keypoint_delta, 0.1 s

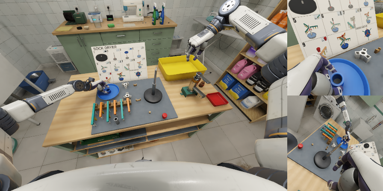R 271 291 501, 0 100 0, -98 0 -20, 15, tips 15 26 124, 15 68 126, 7 44 74, -10 40 66, -22 39 59. L -285 565 509, 55 84 1, 2 0 -100, 18, tips 15 -24 124, 15 -70 125, 6 -44 70, -10 -40 62, -21 -39 56. Camera 603, 0 78 63, 100 0 0

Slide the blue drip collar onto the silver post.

R500500500496500498504500500t500500500i500500499r500500499l500500500 L504476500500500515500500485t501483496i502517496m500500497r500500497l501499498
